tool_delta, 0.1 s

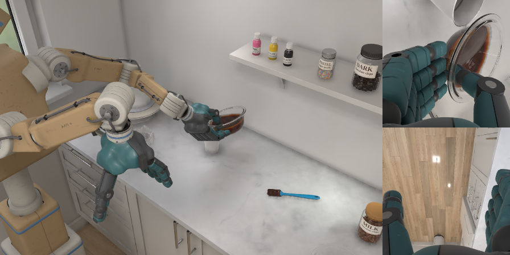R -180 737 723, -1 100 0, 67 1 74, 156, tips 0 -96 181, 43 93 184, 14 93 184, -14 93 184, -43 93 184. L 77 1004 1322, 65 69 32, 25 -59 77, 0, tips 0 15 180, 43 -10 183, 14 -10 183, -14 -10 183, -43 -9 183. Camera 1207, -2 60 80, 100 3 0

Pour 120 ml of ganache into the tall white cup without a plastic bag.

R500500500500500500500 L500503498498500501500t500473485i500512495m500512495r500512495l500512495
